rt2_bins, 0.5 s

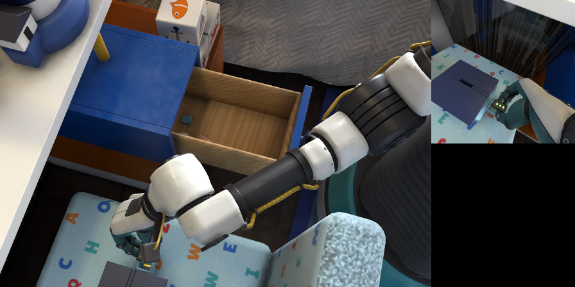R 703 -202 570, 7 39 -92, 76 -62 -20, 14, tips 15 31 124, 23 61 125, 6 60 126, -10 42 56, -22 42 51. Camera 634 -54 1370, -16 -31 -94, -87 49 -1

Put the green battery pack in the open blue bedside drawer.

0 63 95 158 128 127 173 255 128 128 128 128 128 128 128 128 128 128 128 128 128 128 128
